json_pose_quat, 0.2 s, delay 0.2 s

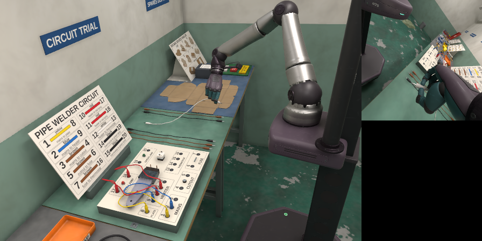R 463 -75 950, 10 8 -99, -33 94 4, 0, tips 18 35 106, 19 55 108, 7 44 65, -10 42 58, -22 41 53. Base. Camera -59 1083 1591, 46 -73 -50, -86 -50 -7
{"arm": {"position": [0.463, -0.075, 0.950], "rotation": [0.058, -0.164, 0.984, 0.031], "gripper": 0.000, "thumb": [0.018, 0.035, 0.106], "index": [0.019, 0.055, 0.108], "middle": [0.007, 0.044, 0.065], "ring": [-0.010, 0.042, 0.058], "little": [-0.022, 0.041, 0.053]}, "base": [0.000, 0.000, 0.000]}

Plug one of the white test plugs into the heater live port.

{"arm": {"position": [0.444, -0.078, 1.049], "rotation": [0.210, -0.206, 0.954, 0.062], "thumb": [0.018, 0.041, 0.103], "index": [0.020, 0.049, 0.105], "middle": [0.007, 0.045, 0.063], "ring": [-0.010, 0.043, 0.056], "little": [-0.022, 0.042, 0.052]}}
